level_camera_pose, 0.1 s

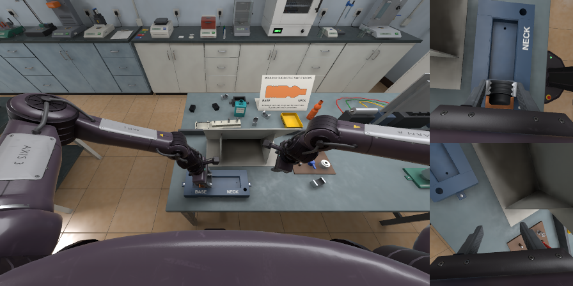R 266 548 307, 4 94 34, 33 -33 88, 70. L -28 646 265, 34 94 0, -1 0 -100, 55. Base. Head 0 53. Camera 720, 0 80 59, 100 0 0
R566637327504594534533467588070 L493662316534594500499500400055 B500500500 E500500

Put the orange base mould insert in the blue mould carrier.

L493664316534594500499500400046
